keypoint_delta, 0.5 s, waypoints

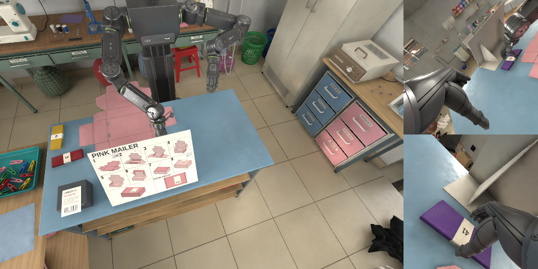R -147 936 527, -1 100 0, 31 1 -95, 70, tips 12 -2 104, 18 80 106, 3 81 105, -10 81 102, -24 82 89. L 81 725 777, -1 98 -21, 5 21 98, 81, tips 13 10 103, 18 -89 104, 3 -90 105, -11 -90 102, -24 -88 86. Base. Camera 1777, 5 84 54, 100 -6 0

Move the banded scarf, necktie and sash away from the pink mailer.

R500512501501500494498499503t500502500i500499500m500499500r500498500l500499501 L500499500 B500500500
